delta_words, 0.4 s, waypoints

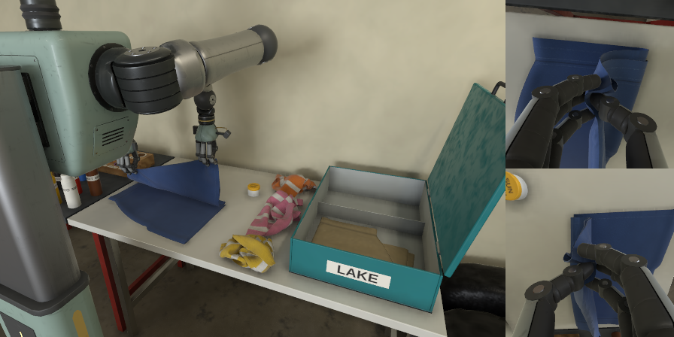R -167 442 1069, 0 100 0, -39 0 -92, 1, tips 0 -5 142, 23 -4 142, 0 14 146, -23 -1 145. L -531 541 1214, 0 100 0, 40 0 92, 2, tips 0 9 144, 23 3 143, 0 -11 147, -23 2 145. Base. Camera 648, 0 41 91, 100 1 0

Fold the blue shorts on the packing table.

R left 2 up 3 near 4 tipaway 0 close 1t500515490i500500499m500487495r500494496 L left 2 up 2 near 4 tipaway 0 close 2t500480488i500503498m500515494r500509495 B500500500
